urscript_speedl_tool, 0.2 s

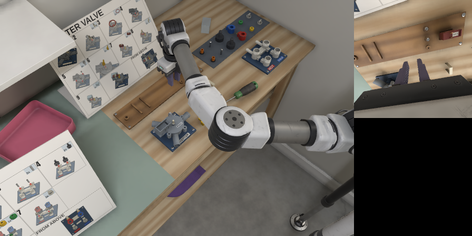R -13 850 717, 0 100 -1, 71 1 71, 23. Base. Camera 931, 0 84 55, 100 0 0

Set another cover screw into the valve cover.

speedl(in_tool([0.136, 0.168, 0.053, 0.00, 0.00, 0.00]), a=5)
rq_move(202)
set_base([0.000, 0.000, 0.00])
